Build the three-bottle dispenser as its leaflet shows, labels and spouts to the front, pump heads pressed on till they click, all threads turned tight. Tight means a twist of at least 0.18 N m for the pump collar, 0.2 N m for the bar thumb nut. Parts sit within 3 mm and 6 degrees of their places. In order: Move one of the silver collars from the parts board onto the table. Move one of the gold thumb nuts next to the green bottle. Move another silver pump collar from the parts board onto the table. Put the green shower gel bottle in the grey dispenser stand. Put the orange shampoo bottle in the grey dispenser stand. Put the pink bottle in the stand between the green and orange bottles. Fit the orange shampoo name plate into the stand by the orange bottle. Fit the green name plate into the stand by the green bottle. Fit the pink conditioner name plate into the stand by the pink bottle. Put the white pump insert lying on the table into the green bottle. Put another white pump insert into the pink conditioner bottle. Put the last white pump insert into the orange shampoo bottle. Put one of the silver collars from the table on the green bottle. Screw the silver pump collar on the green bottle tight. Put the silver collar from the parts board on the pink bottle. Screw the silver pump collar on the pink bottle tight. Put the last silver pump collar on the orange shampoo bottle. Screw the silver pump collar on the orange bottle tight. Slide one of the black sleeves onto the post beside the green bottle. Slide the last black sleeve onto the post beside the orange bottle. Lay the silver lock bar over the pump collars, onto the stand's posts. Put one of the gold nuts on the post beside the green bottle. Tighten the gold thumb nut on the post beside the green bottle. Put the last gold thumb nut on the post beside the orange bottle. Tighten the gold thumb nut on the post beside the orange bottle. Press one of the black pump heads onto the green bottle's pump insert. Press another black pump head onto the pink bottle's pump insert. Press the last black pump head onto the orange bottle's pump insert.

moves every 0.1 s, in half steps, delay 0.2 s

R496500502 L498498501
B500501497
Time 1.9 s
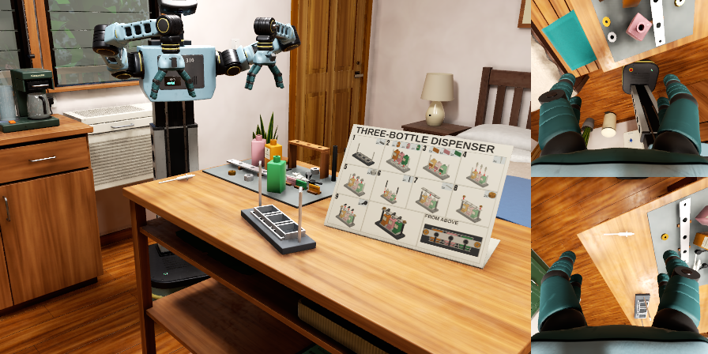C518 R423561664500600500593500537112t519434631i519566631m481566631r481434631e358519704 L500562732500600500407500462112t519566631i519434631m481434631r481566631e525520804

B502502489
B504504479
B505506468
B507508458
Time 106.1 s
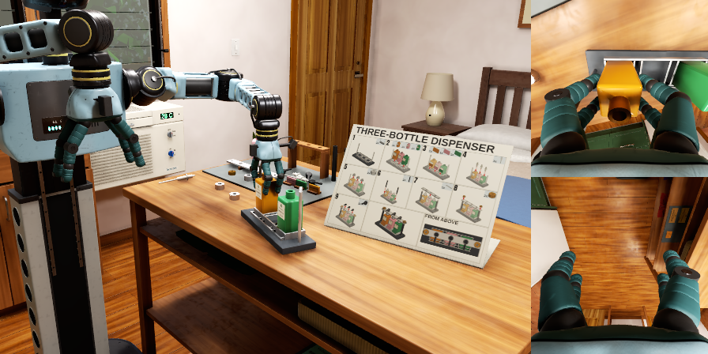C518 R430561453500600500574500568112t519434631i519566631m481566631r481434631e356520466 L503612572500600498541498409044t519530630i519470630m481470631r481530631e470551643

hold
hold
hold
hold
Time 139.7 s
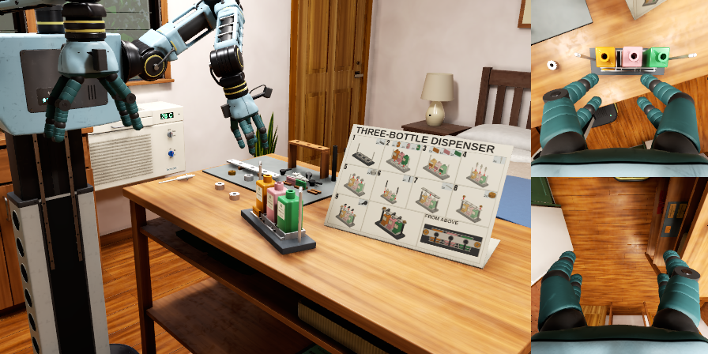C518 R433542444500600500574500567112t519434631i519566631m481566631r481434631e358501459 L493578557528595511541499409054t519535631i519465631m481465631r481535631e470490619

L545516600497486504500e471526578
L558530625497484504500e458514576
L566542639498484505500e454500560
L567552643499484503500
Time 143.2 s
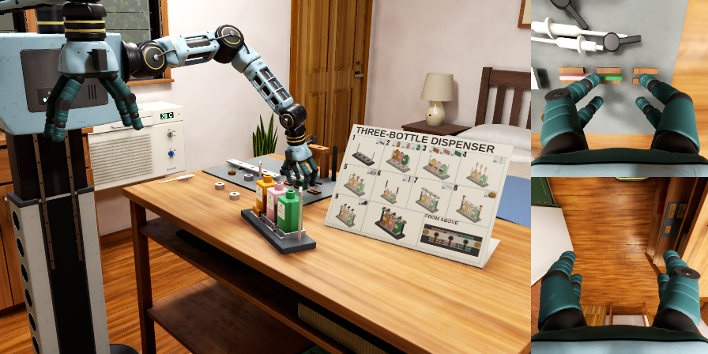C518 R433542445500600500574500567112t519434631i519566631m481566631r481434631e358501459 L531626632515598514567500426049t519533631i519468631m481468631r481533631e470519639

L497498499
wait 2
L498500501
L498504501
L498508501
L497510499
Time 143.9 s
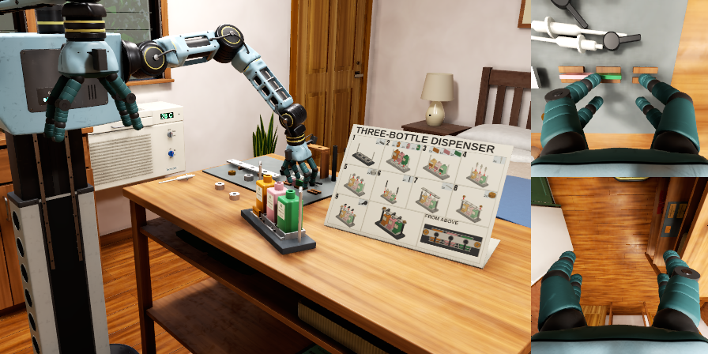C518 R433542445500600500574500567112t519434631i519566631m481566631r481434631e358501459 L531626632515598514567500426049t519533631i519468631m481468631r481533631e469519639

L497498499
hold
hold
hold
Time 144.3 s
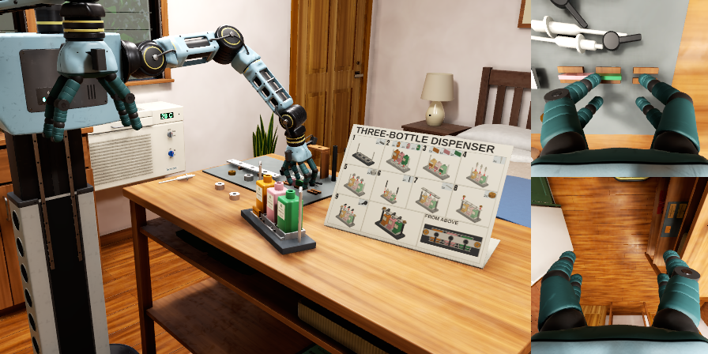C518 R432542444500600500574500567112t519434631i519566631m481566631r481434631e358501459 L531627632515598515567500426049t519533631i519468631m481468631r481533631e470520639

hold
hold
hold
hold
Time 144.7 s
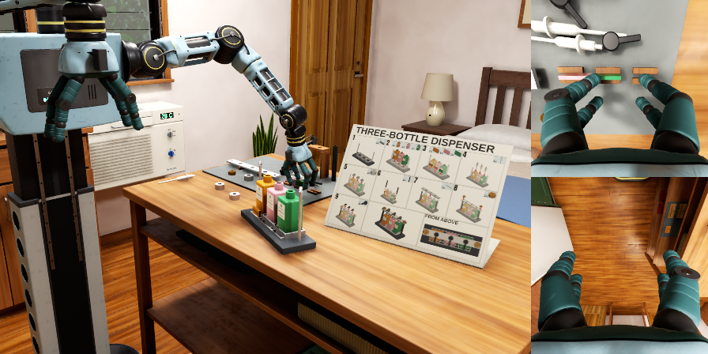C518 R433542445500600500574500567112t519434631i519566631m481566631r481434631e358501459 L531627632515598514567500426049t519533631i519467631m481468631r481533631e470519639

L501500497
L502500495
L504500491
L508500489
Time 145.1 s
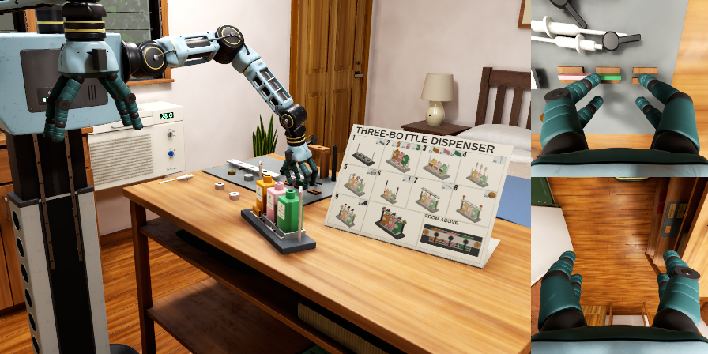C518 R432542445500600500574500567112t519434631i519566631m481566631r481434631e358501459 L531627632515598514567500426049t519533631i519467631m481468631r481533631e470519639

L510500488
L510500488
L506500490
L504500491
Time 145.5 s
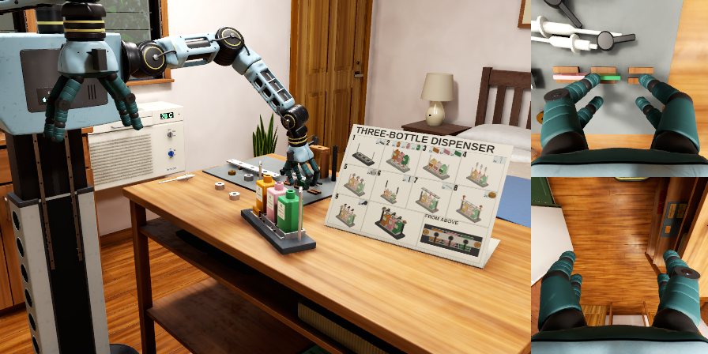C518 R432542445500600500574500567112t519434631i519566631m481566631r481434631e358501459 L533627631515598514567500426050t519533631i519467631m481468631r481533631e470521639

hold
hold
hold
Li500502499
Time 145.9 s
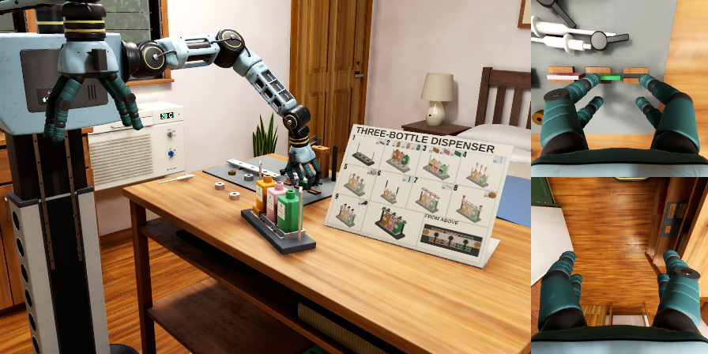C518 R432542445500600500574500567112t519434631i519566631m481566631r481434631e358501459 L534627629515598514567500426050t519533631i519467631m481468631r481533631e470522639

hold
hold
Li500501500
hold
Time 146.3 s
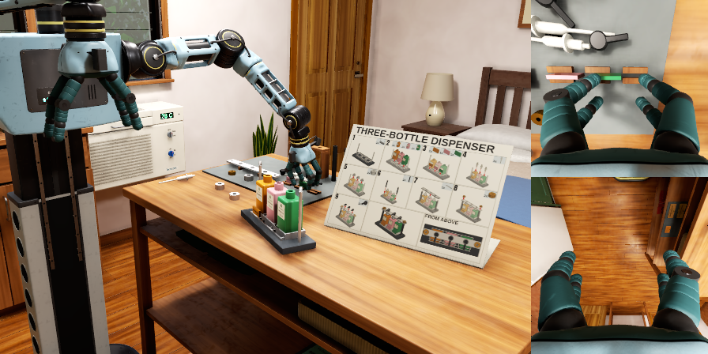C518 R432542445500600500574500567112t519434631i519566631m481566631r481434631e358501459 L534627629515598514567500426049t519533631i519468630m481468631r481533631e470522639

L493496504
L485490510499502498500i500500501
L479488516
L476490519499502498500
L477500516i500499500
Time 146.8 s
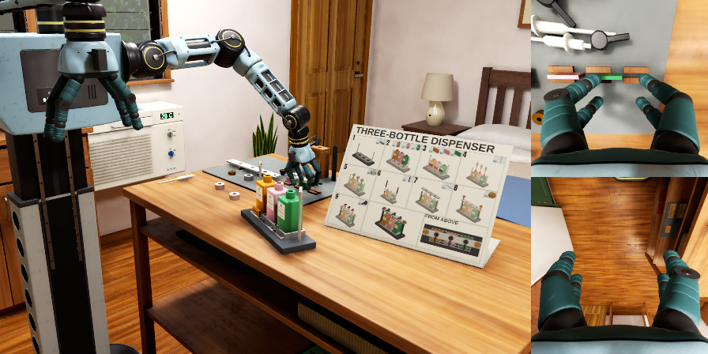C518 R433542445500600500574500567112t519434631i519566631m481566631r481434631e358501459 L533627629515598514567500426048t519533631i519468631m481468631r481533631e470521639

L486512512500502500500
L492520506
L497520504
L498516501
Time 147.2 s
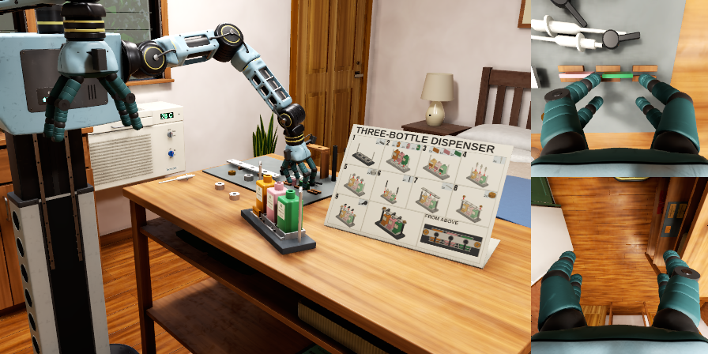C518 R432542445500600500574500567112t519434631i519566631m481566631r481434631e358501459 L530626632517598514566499425049t519533631i519468631m481468631r481533631e469518639

L500510500
L499506498
L499504498
hold
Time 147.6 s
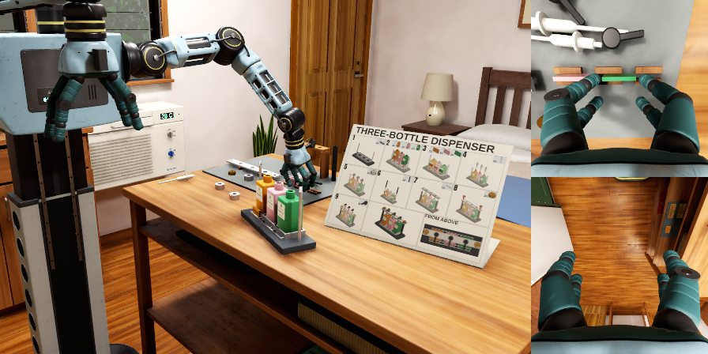C518 R433542445500600500574500567112t519434631i519566631m481566631r481434631e358501459 L531630632516598514566500425049t519533631i519467631m481468631r481533631e470520639

hold
hold
hold
Lt500495500i500505500m500505500r500495500
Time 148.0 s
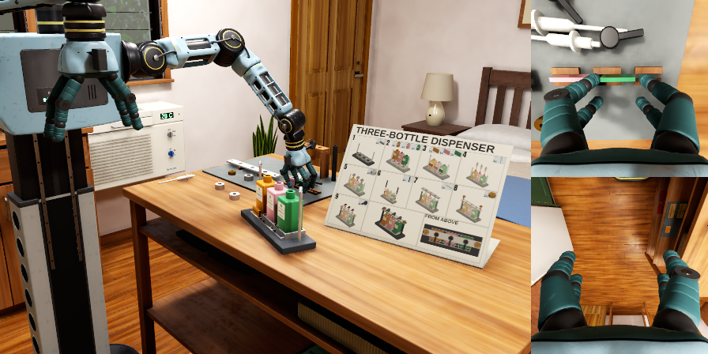C518 R433542445500600500574500567112t519434631i519566631m481566631r481434631e358501459 L531630632516598514566500425049t519533631i519467631m481468631r481533631e470521639

hold
Lt500495500i500505500m500505500
Lt499500500i500501500m500501500r500499500
Lt500492498i500514497m500513497r500487497
Lt500483495i500527491m500526491r500475492
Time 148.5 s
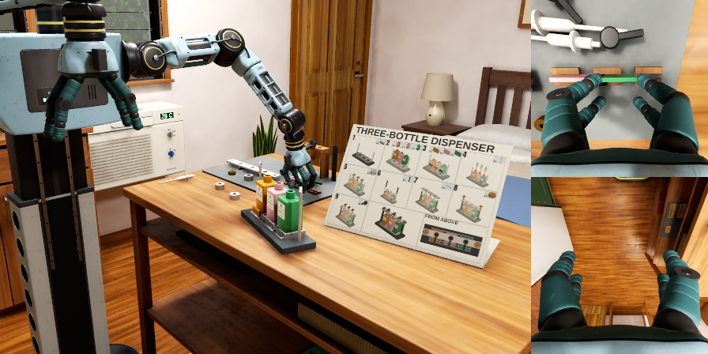C518 R432542445500600500574500567112t519434631i519566631m481566631r481434631e358501459 L531630632516598514566500425042t519529631i519470631m481472631r481528631e470521639

Lt500477492i500535486m500532486r500468487
Lt500480494i500530489m500520492r500480492
Lt500483496i500526492m500504500r500496500
Lt500487498i500520495m500496503r500504503
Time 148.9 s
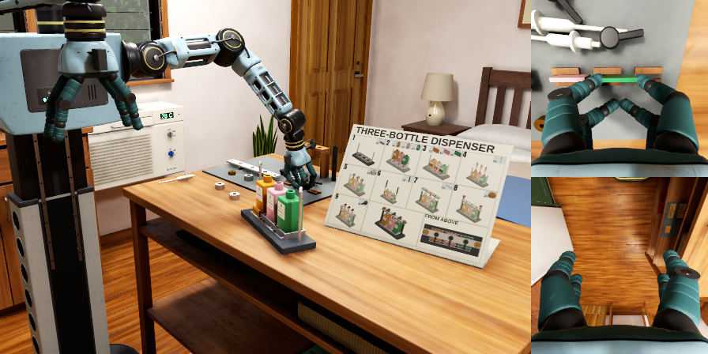C518 R433542445500600500574500567112t519434631i519566631m481566631r481434631e358501459 L531630632516598514566500425038t519527630i519472631m481495624r481506624e470521639

Lt500490499i500515497m500492504r500508504
Lt500493499i500512497m500490503r500510503
Lt500494499i500510498m500490503r500510503
Lt500496499i500508498m500491502r500509502
Li500507499m500493502r500507502
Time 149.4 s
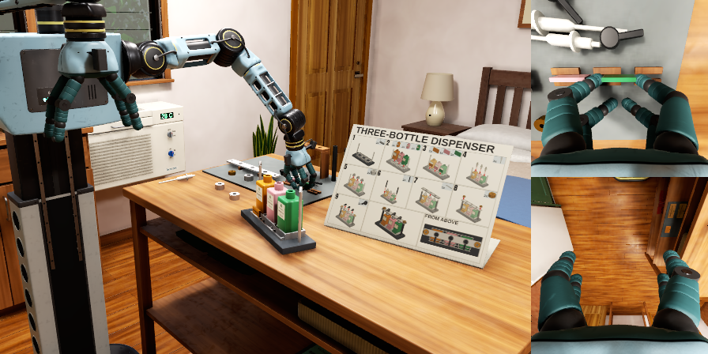C518 R432542445500600500574500567112t519434631i519566631m481566631r481434631e358501459 L531630632516598514566500425039t519527631i519471631m481488627r481513628e470521639

L497488499t500497500i500506499m500494502r500506501
L497472499r500504501
L497456495t500495499i500508498m500499500r500500501
L498446483500502500500t500494499i500509499m500502500r500498500
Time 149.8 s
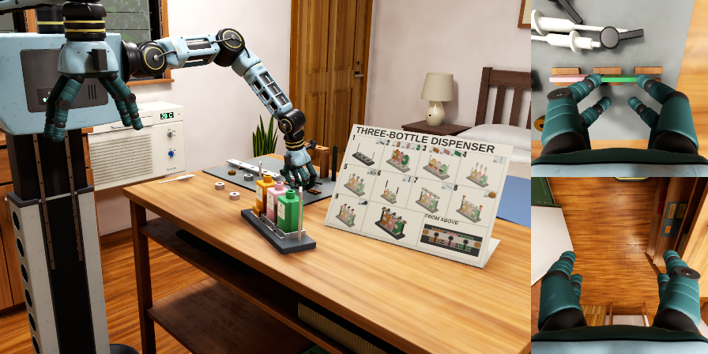C518 R433542445500600500574500567112t519434631i519566631m481566631r481434631e358501459 L531630632516598514566500425041t519528631i519471631m481479630r481522630e470521639

L498436458500504500500m500502499
L498424422500508500500t500495499
L495418390498512501500t500496499i499507499m500499500r500501500
L491414370498512501500t500497499m500498500r500502500
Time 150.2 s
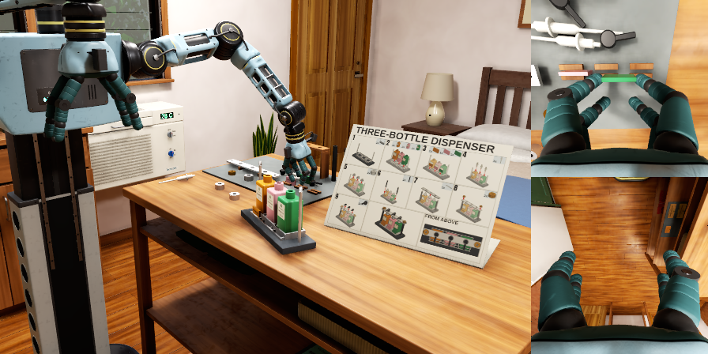C518 R432542445500600500574500567112t519434631i519566631m481566631r481434631e358501459 L531623630517598514565499424040t519527631i519471632m481479630r481522630e469515639

L485418362500512500500i499506499m500497501
L477422356501512502500t500497500r500502500
L472428355501512502500t500495500i499509498m500501500r500498500
L467432353498510501500t500493499i499511497m500504499r500496499
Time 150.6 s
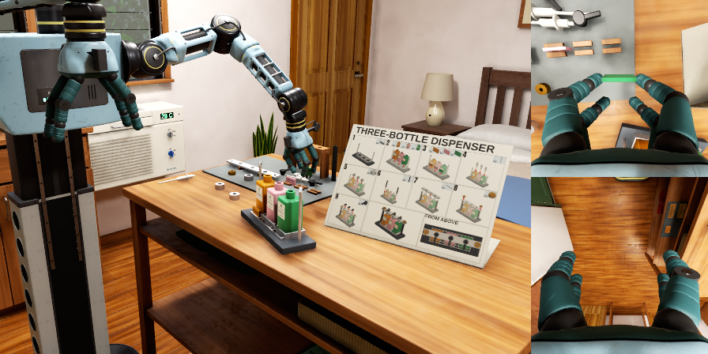C518 R432542445500600500574500567112t519434631i519566631m481566631r481434631e358501459 L530610611517598512561499420041t519528631i519471632m481478630r481523630e468511639

L461438351498510501500m500505499
L458442353498510501500t500494499i499509499m500502500r500499500
L453450353500508500500t500495499i499507499m500499500r500502500e531678448
L447458354499508498500t500496499i499506499m500497501r500503501e531676416
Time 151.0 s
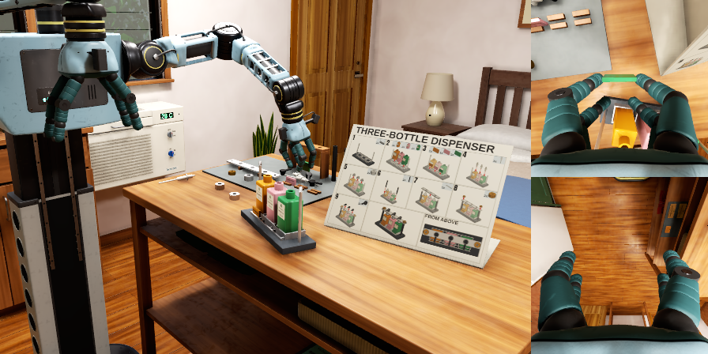C518 R432542445500600500574500567112t519434631i519566631m481566631r481434631e358501459 L525599587517598512555500417040t519528631i519472631m481480630r481520630e471518637

L441468351499508498500i499506499m500496501r500503501
L433480350500510500500t500497500i499505499r500503501e530608379
L432496360500512500500i499505499m500497500e525572383
L436514376500512500500i499505499r500502500e520542400
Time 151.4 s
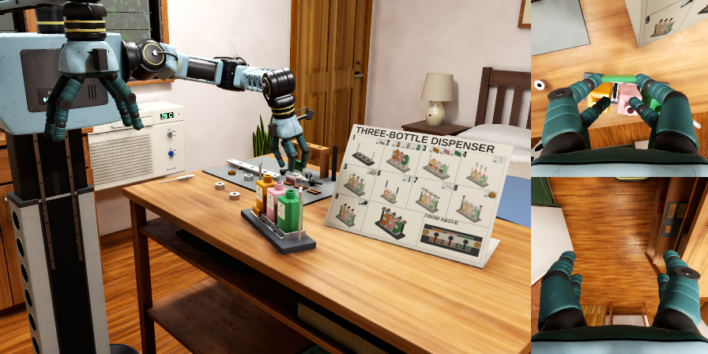C518 R433542445500600500574500567112t519434631i519566631m481566631r481434631e358501459 L518592565518598511551500414041t519528631i519471632m481479630r481522630e476544628

L440530398499510498500t500497499i499505499e512528419
L449544418499510498500i499505499
L455560435i499506499
L462574448498508501500t500494499i499510498m500504499r500496499
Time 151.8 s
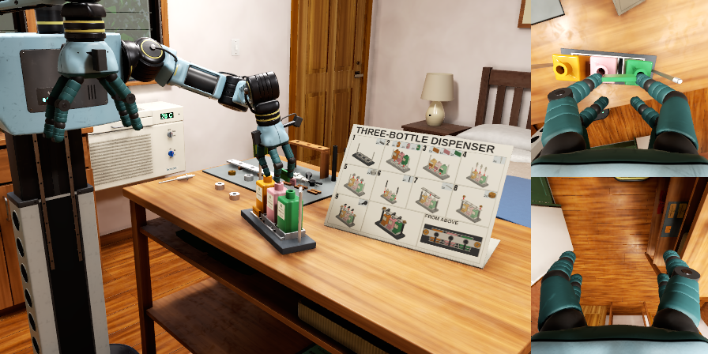C518 R432542444500600500574500567112t519434631i519566631m481566631r481434631e358501459 L508594544518598510546500411041t519528632i519471632m481476630r481524631e479554612

L467590458498506501500t500492498i499514497m500508498r500492498
L474606468t500491498i499515497m500509498r500491498
L482604478499504498500i499513497m500506499r500495499
L487590489t500494499i499511498m500500501r500500501
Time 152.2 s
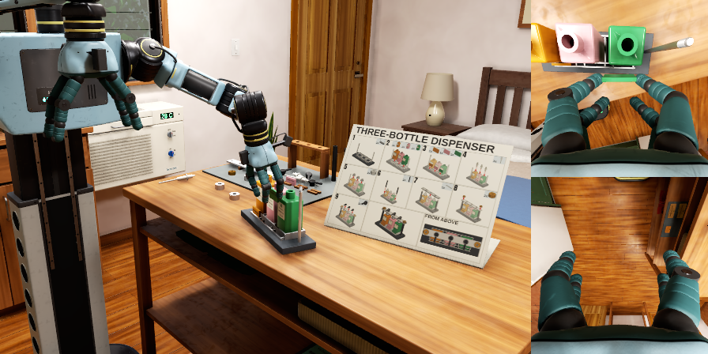C518 R432542445500600500574500567112t519434631i519566631m481566631r481434631e358501459 L502605534519598509543501410040t519528631i519471631m481479630r481522630e478559604

L491564496t500495499i499509498m500496501r500504501
Lt500496499i499507498m500495501r500505501
Li499506499m500495501r500505501
L498504501t500497500i499506499m500496501
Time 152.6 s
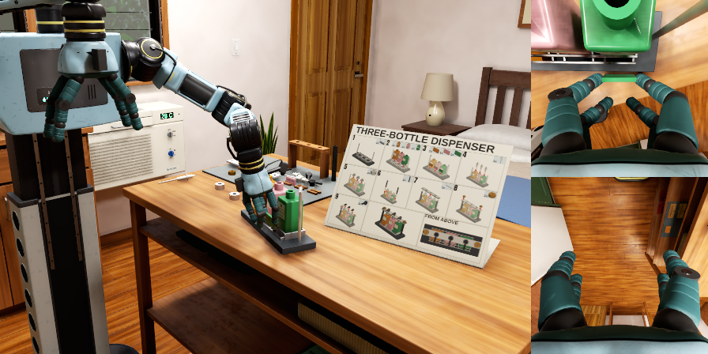C518 R432542444500600500574500567112t519434631i519566631m481566631r481434631e358501459 L500620531519598509541501409040t519527631i519471631m481482629r481518630e476564602

L498500501498500501500i499506499
Lt500495500i499508499m500501500r500499500
Lt500495499i499508499
Li499507499m500501500r500499500
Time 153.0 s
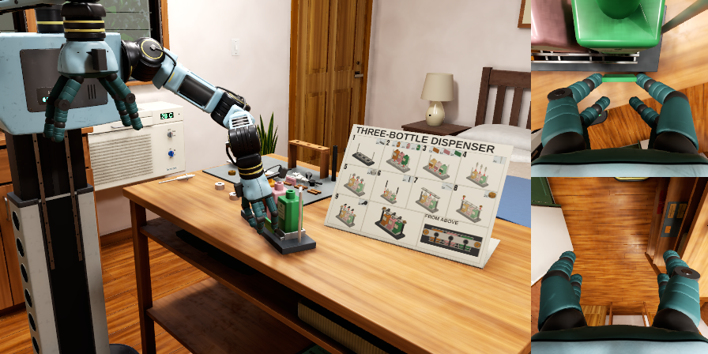C518 R432542445500600500574500567112t519434631i519566631m481566631r481434631e358501459 L500622531519598509541500409041t519528631i519471631m481478630r481523631e475564602

L501500502499500498500t500496499i499506499m500499500r500501500
L505500504498500496500t500497499i499506499m500498500r500502500
L508502507495502496500i499505499m500497500r500503500
L509502509495502496500i499505499
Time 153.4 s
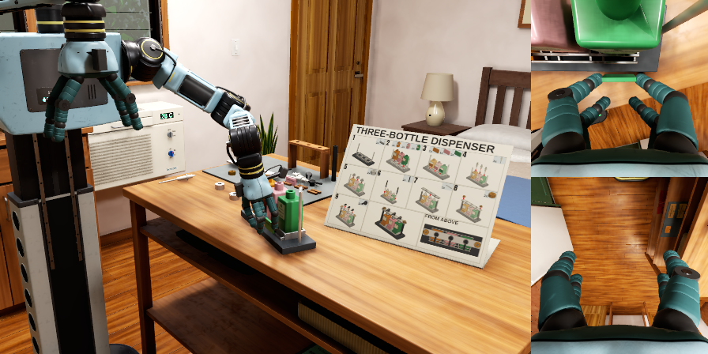C518 R432542445500600500574500567112t519434631i519566631m481566631r481434631e358501459 L500622531519598508541500409041t519527631i519471632m481479630r481522631e475564602

L511502508495502496500t500496500i499508499m500501500r500499500
L511502508495502496500t500493499i499512498m500506499r500494499
L511502508495500496500t500491498i499515497m500509498r500491498
L511502508494500497500i499513497m500506498r500494498
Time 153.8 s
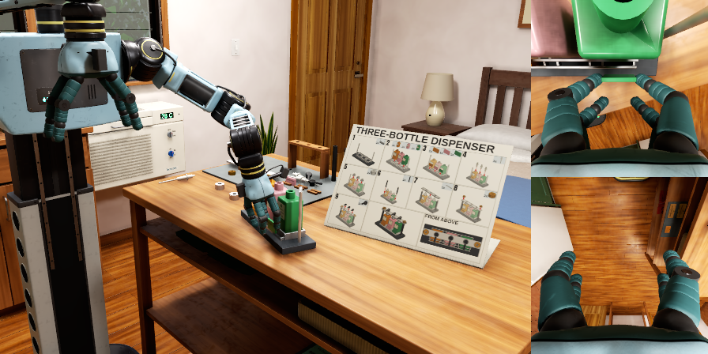C518 R432542445500600500574500567112t519434631i519566631m481566631r481434631e358501459 L502622532521598506540497409041t519528631i519471632m481476630r481524631e476564604

L511502508494500497500t500493499i499510498m500501500r500499500
L511502508t500495499i499508498m500497501r500503501
L511504508t500496499i499506498m500494501r500506501
L507506505t500497499i499506499m500495501
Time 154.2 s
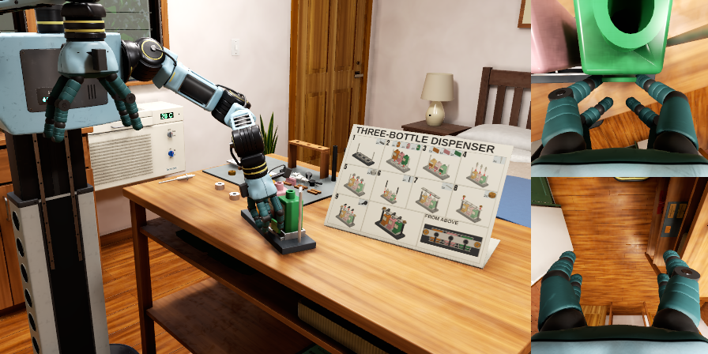C518 R432542444500600500574500567112t519434631i519566631m481566631r481434631e358501459 L504623533523597503540493409040t519527631i519471632m481483629r481517629e476563607

L504508503i499505499m500496501r500504501
L498508505i499506499
L495506507t500494499i499511498m500503499r500497499
L496504505504500500500t500492498i499514497m500507498r500493498
